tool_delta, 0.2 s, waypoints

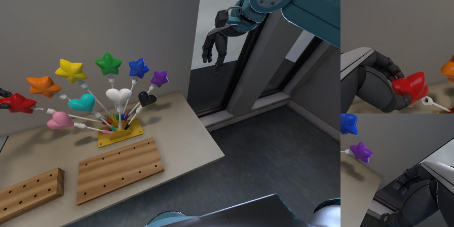R 136 203 405, 0 100 1, -23 -1 97, 49, tips 15 15 124, 24 79 125, 6 79 125. L -585 317 342, 67 69 27, 38 -1 -92, 30, tips 15 -25 124, 24 -69 125, 6 -70 125. Base. Head -13 48. Camera 625, 0 74 67, 100 0 0

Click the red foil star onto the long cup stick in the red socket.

R500500500500500500501t500500500i500499500m500500500 L500502505500500501485t501485496i499507498m500509497 B500500500
